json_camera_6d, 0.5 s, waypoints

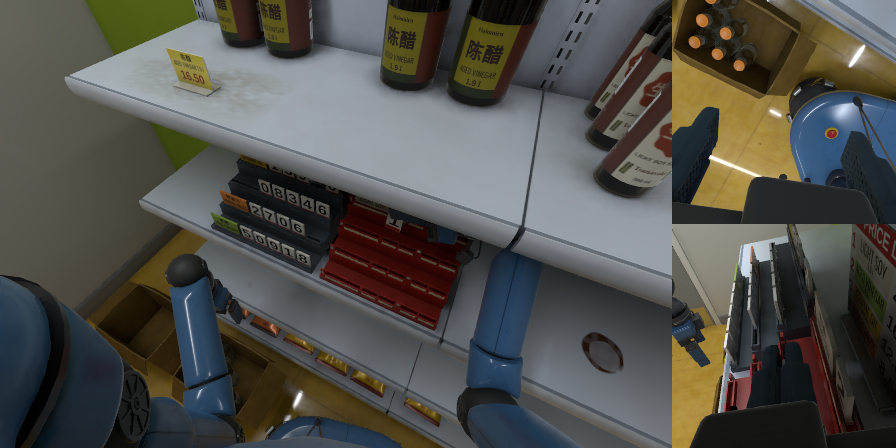R 123 -27 612, -83 -13 54, 47 -68 56, 4. L -306 239 799, 1 63 78, 99 11 -10, 94. Base. Head 13 51. Camera 1556, 0 -63 -77
{"right": {"position": [0.123, -0.027, 0.612], "rotation": [-0.292, -0.717, -0.632, 0.469, -0.684, 0.559], "gripper": 0.004}, "left": {"position": [-0.306, 0.239, 0.799], "rotation": [0.152, -0.767, 0.624, 0.988, 0.115, -0.100], "gripper": 0.094}, "base": [0.000, 0.000, 0.000], "head": [0.221, 0.886]}

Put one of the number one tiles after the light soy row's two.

{"right": {"position": [0.182, -0.048, 0.614], "rotation": [-0.284, -0.716, -0.637, 0.461, -0.685, 0.564], "gripper": 0.000}, "left": {"position": [-0.306, 0.239, 0.799], "rotation": [0.152, -0.767, 0.624, 0.988, 0.115, -0.099], "gripper": 0.094}, "base": [0.000, 0.000, 0.000], "head": [0.221, 0.886]}
